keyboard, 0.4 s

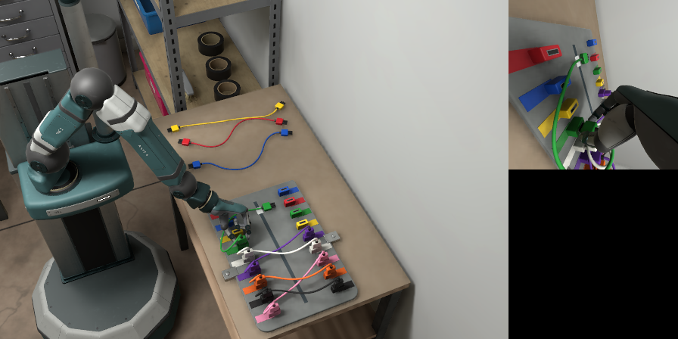R -42 1381 917, 26 80 -54, 92 -3 39, 10, tips 15 30 124, 15 64 125, 7 46 63. Base. Camera 1434, 0 76 65, 100 0 0

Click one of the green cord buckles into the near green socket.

> f11 s1 e1 l2 x10 thumb -1 0 0
